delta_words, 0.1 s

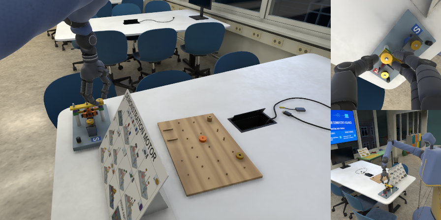R -301 504 846, 0 100 1, -56 1 -83, 33, tips 0 -29 177, 15 28 178, -15 26 178. Base. Camera 650, 0 56 83, 100 1 0

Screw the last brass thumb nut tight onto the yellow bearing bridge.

R up 6 tipaway 0 open 1t500499500i500499500m500502500 B500500500
